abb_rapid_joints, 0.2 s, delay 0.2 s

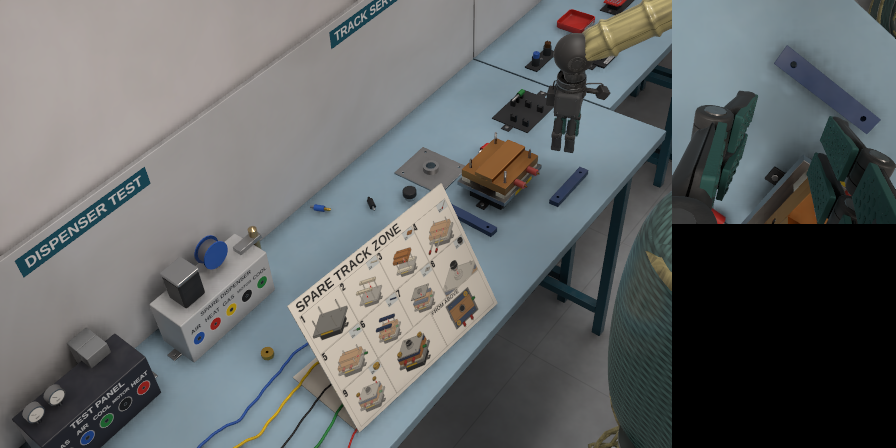R joints 140 51 29 119 -72 -62 16, 632 -329 120, 0 0 -100, -51 86 0, 50. Torso joints 644. Base. Camera -332 953 1440, 60 -38 -70, -62 -78 -11
MoveAbsJ [139.7,51.4,28.8,119.1,-71.7,-61.6,16.4], vmax, fine, tool0;
g_MoveTo 50.4;
Set_torso [643.9];
Set_base [0.0,0.0,0.0];

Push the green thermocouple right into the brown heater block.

MoveAbsJ [135.9,54.5,30.2,108.8,-71.4,-65.0,-15.5], vmax, fine, tool0;
Set_torso [642.9];
Set_base [0.1,0.0,0.0];
